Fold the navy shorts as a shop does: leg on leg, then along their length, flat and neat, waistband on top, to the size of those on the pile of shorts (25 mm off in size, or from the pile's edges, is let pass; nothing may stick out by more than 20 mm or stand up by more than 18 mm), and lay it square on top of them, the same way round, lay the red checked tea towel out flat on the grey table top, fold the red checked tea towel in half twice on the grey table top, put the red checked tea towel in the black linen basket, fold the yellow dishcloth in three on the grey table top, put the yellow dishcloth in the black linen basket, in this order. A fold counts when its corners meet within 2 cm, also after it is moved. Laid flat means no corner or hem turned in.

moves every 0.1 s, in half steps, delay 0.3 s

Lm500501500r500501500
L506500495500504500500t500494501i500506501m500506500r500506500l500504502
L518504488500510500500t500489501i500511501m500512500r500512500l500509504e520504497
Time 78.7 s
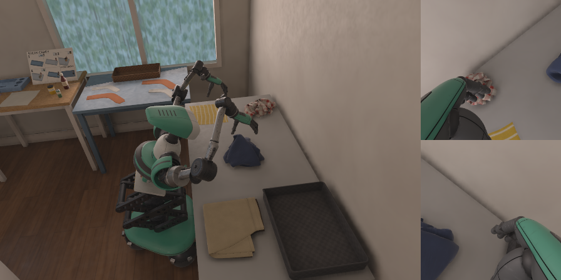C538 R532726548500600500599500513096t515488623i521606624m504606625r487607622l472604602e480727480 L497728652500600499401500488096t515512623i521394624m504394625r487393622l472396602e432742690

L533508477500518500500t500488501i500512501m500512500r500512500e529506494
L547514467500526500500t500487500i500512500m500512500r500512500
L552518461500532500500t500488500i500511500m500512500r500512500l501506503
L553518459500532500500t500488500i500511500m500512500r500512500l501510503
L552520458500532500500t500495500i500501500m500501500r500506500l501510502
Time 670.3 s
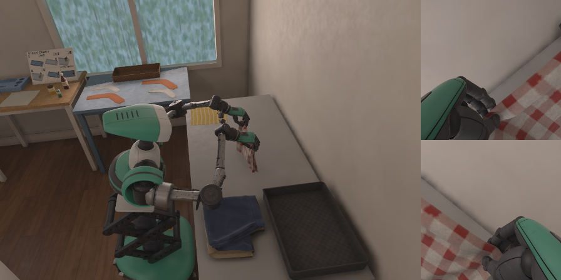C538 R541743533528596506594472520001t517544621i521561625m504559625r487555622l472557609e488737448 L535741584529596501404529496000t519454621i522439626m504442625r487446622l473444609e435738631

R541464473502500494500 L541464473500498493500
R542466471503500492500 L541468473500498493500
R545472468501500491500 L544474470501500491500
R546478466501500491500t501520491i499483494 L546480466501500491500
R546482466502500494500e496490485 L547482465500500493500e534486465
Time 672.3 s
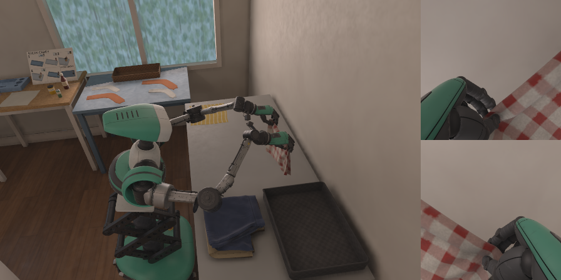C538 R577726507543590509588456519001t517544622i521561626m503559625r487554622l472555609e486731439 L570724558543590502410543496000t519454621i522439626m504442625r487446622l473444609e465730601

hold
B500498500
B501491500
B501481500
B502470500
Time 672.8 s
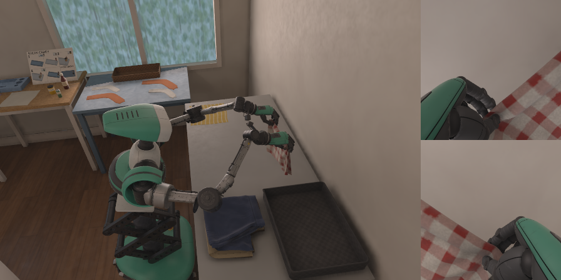C538 R577726507543590509588456519001t517544622i521561626m503559625r487554622l472555609e486731439 L571724558543590502410543496000t519454621i522439626m504442625r487446622l473444609e465730601

B503459500
B504450500
B504444500
B504439500
B504435501
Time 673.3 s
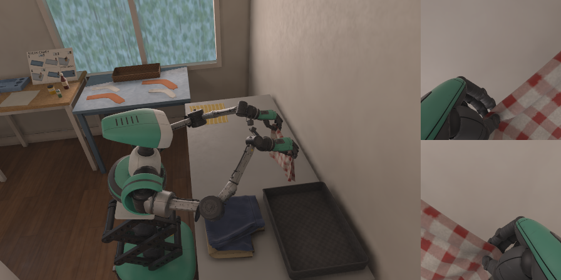C538 R580726493543590508588456519001t517544622i521561626m503559625r487554622l472555609e489731428 L573724545543590502410543496000t519454621i522439626m504442625r487446622l473444609e468730589

B505432501
B505432500
B505433500
B504437500
B504442500
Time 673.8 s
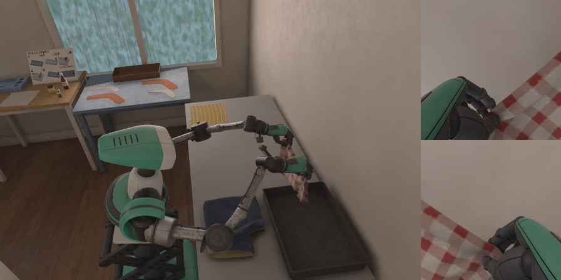C538 R587726456543590509588456519001t517544622i521561626m503559625r487554622l472555609e497731388 L581724507543590502410543496000t519454621i522439626m504442625r487446622l473444609e476730549

B504449500
B503457500
B502466500
B502476500
B501487500
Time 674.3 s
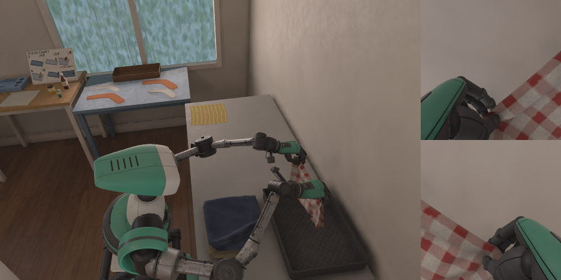C538 R593726429543590509588456519001t517544622i521561626m503559625r487554622l472555609e502731364 L586724480543590502410543496000t519454621i522439626m504442625r487446622l473444609e481730525

hold
hold
hold
hold
hold
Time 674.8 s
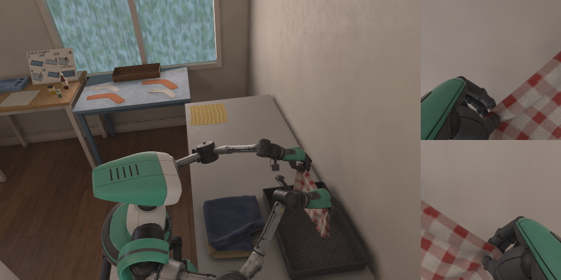C538 R595726420543590509588456519001t517544622i521561626m503559625r487554622l472555609e504731353 L588724471543590502410543496000t519454621i522439626m504442625r487446622l473444609e483730514

hold
hold
hold
hold
hold
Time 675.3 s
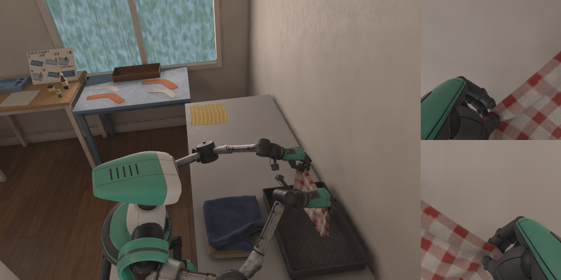C538 R595726420543590509588456519001t517544622i521561626m503559625r487554622l472555609e504731353 L588724472543590502410543496000t519454621i522439626m504442625r487446622l473444609e483730514

hold
hold
hold
hold
hold
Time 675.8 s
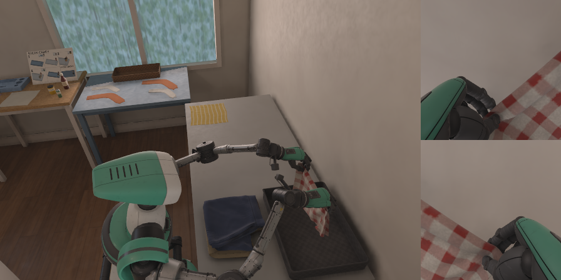C538 R595726421543590509588456519001t517544622i521561626m503559625r487554622l472555609e504731353 L588724472543590502410543496000t519454621i522439626m504442625r487446622l473444609e483730514

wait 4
R510500500500500497500 L510500500500500497500
R522500501501500496500 L522502501501500496500
R536504501503500492500 L536504501501500491500
R546506501502500490500 L546506501501500488500
R550510501504500488500 L550510501499500487500
R550512501502500487500 L549512503499500487500
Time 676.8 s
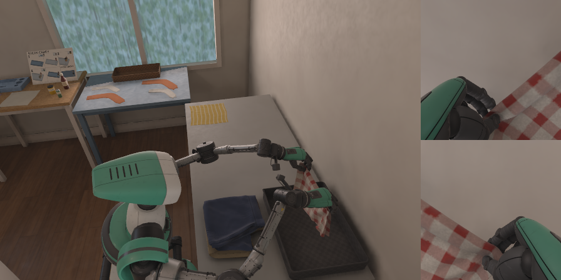C538 R598726421545589509587455519001t517544622i521561626m503559625r487554622l472555609e504731355 L591725472545589502411545496000t519454621i522439626m504442625r487446622l473444609e484730512

R549514503502500487500 L548512505499500487500
R548514505504500488500 L548514505502500487500
R548516505504500488500 L548516505501500488500
R548516505504500488500 L548518505501500488500
R548518505502500490500 L547518506501500488500
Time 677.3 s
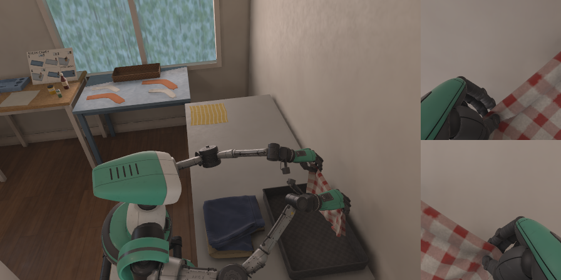C538 R610729421553584511582446518001t517544622i521561626m503559625r487554622l472555609e505733360 L604727473554584502416554496000t519454621i522439626m504442625r487446622l473444609e486731506

R547520503502500490500 L545522505500500490500
R541526504502502487500 L543526506499500487500
R535532503501502488500 L535530505499500487500
R514538500 L513538502m501507497
R491540499502500501500 L491542499502500501500
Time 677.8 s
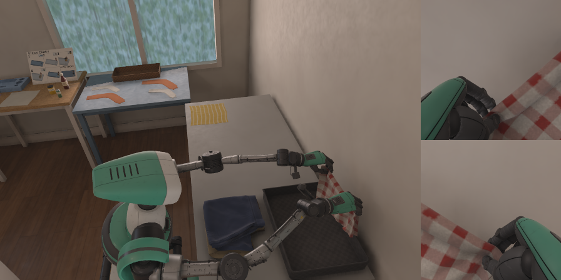C538 R624734423560579513577439517001t517545621i521561626m503559625r487554622l472555609e506733370 L617733474561579502421561497000t519454621i522439626m504442625r487446622l473444609e490731496

R472540498499500504500e498530457 L472540498500500507500
R462534495499500509500 L462534495499500509500i498518493e487528550
R459534496498500510500 L459534496500500510500t500481491e485524548
R461536497498500510500 L459536496499500512500
R461536497498500510500 L459536496499500512500
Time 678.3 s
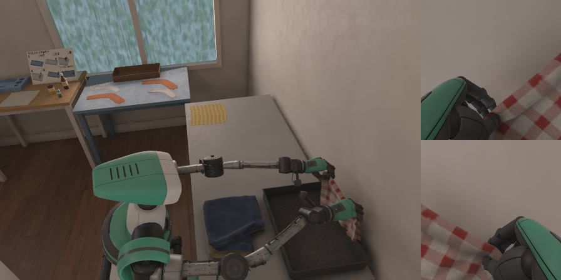C538 R625745423562577513576437516001t517545621i521561626m503559625r487554622l472555609e505739367 L618744474563578502422563497000t519454621i522439626m504442625r487446622l473444609e488738499

R462532495498500513500 L462532495499500512500l500501500
R469524495498498510500 L468526497500500510500
R477516498500498507500 L477516498500500507500
R486508500 L487508498
hold
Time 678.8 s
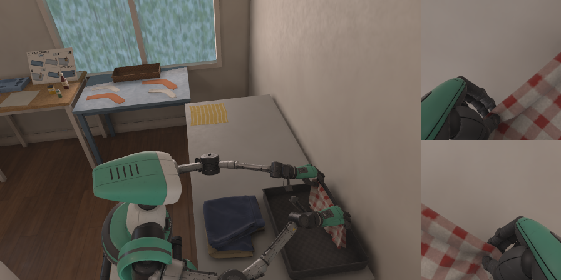C538 R614754422554583511582445517001t517544621i521561626m503559625r487554622l472555609e504745358 L608753473555583502417555496000t519454621i521439626m504442625r487446622l472445609e485744508

hold
hold
hold
hold
hold
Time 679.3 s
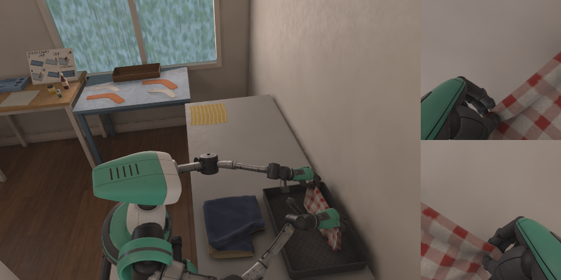C538 R612756422552585512583447518001t517544622i521561626m503559625r487554622l472555609e503746357 L605755473553585502416553496000t519454621i521439626m504442625r487446622l472445609e484745509

hold
hold
hold
hold
hold
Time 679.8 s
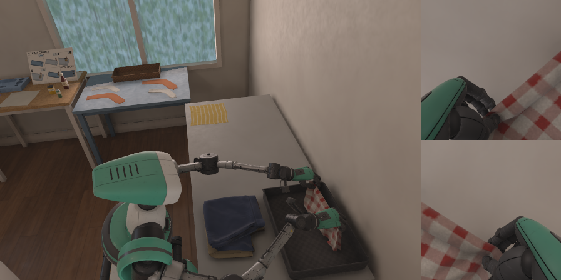C538 R612756422552585512583447518001t517544622i521561626m503559625r487554622l472555609e503746357 L605755473553585502416553496000t519454621i521439626m504442625r487446622l472445609e484745509

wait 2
R501492498 L500492500
R504484501500500497500 L503484500501500498500
R507476500501500496500 L507474500501500496500
R512472501500500493500 L512470501500500493500
R516470502501500491500 L516470502500500493500
R520472502501502491500 L522472501500500493500
R525478503501502491500 L526478501500500490500
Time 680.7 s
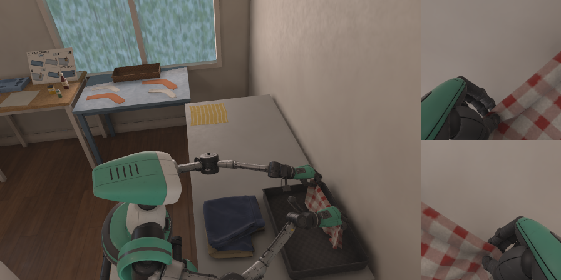C538 R614752422554583512581444518001t517544621i521561626m503559625r487554622l472555609e504744358 L607750473556583502417556497000t519454621i521439626m504442625r487446622l472445609e485743507

R529484501502500490500 L529484504501500488500
R530490502502500490500 L529490504500502490500
R532494503502500490500 L531492505500500490500
R533498506501500491500 L534498504501500491500
R532502503500500493500 L532502503500500493500
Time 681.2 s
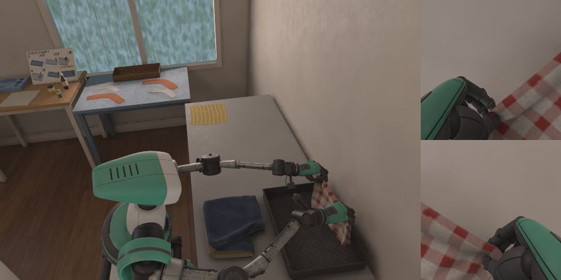C538 R621747422561578513576438516001t517545621i521561626m503559625r487554622l472555609e505742364 L614745474562578502422562497000t519454621i521439626m504442625r487446622l472445609e487741502

R522510501 L522510503
R510518500 L509518501
R493522500 L493522500
R480520498500500503500 L480522498500500503500
R471516496498500506500e497516463 L471518496501500506500e488516538
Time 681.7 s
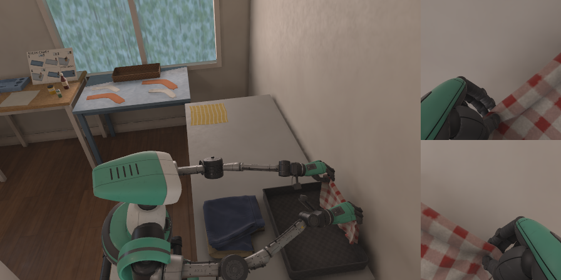C538 R628749423564575513573434516001t517545621i521561626m503559625r487554622l472555609e506740371 L621747474566575502425566497000t519454621i521439626m504442625r487446622l472445609e490739494

R468512497500500507500e495510462 L466512496500500507500
R466512496500500507500 L466512496500500507500
R466512496499500509500 L466512496499500509500
R468512497497500508500 L468512497499500509500
R471512496498500506500 L470512498500500507500
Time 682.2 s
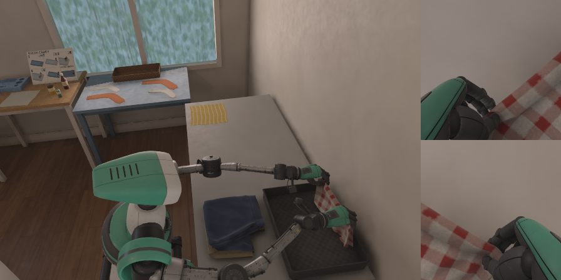C538 R621754422561578513576437516001t517545621i521561626m503559625r487554622l472555609e504745363 L614752474562578502422562497000t519454621i521439626m504442625r487446622l472445609e487743503

R474510499498500506500 L475510497500500507500
R482506497499500504500 L482506497
R490502498 L490502498500500503500
R496502499
hold
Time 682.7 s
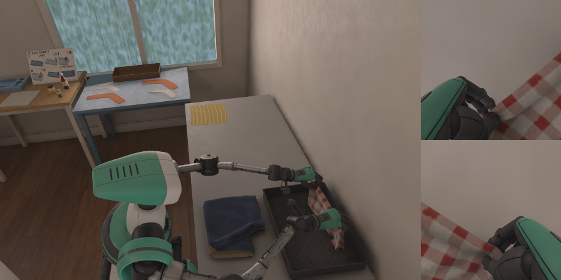C538 R613757422557582511580442517001t517545621i521561626m503559625r487554622l472555609e503747357 L607755473557582502418558497000t519454621i521439626m504442625r487446622l472445609e484746508

hold
R500498500499500502500
hold
R500498500500500500500
hold
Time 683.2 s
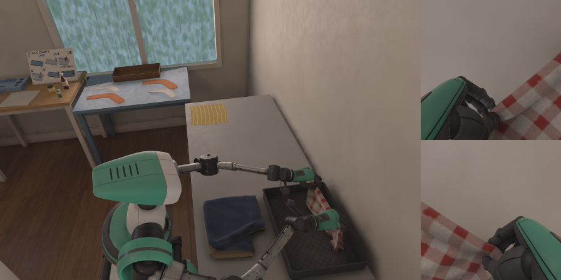C538 R613757422556582511580443517001t517545621i521561626m503559625r487554622l472555609e503747357 L606755473557582502418557497000t519454621i521439626m504442625r487446622l472445609e484746508

R498498499
hold
L497498500499500502500
R496498499499500504500 L494498501499500504500
R491498499499500512500 L493498500500500510500
R488496499498498516500 L488498499500500514500
R486494500497498518500 L486498500500500517500
